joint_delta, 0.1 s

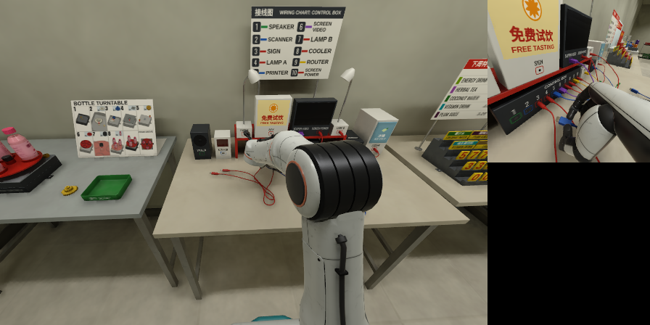R joints -8 21 103 -78 44 126, 769 -13 49, 50 11 -86, 33 -94 7, 3, tips 24 49 154, 27 81 157, 9 64 89, -14 61 79, -31 59 72. Torso joints 341. Base. Head -3 37. Camera 28 152 622, 80 -4 -60, -5 -100 0

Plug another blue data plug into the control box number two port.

R468565411520588477497t502516493i502485492m500499500r499501500l501499500 B500500500
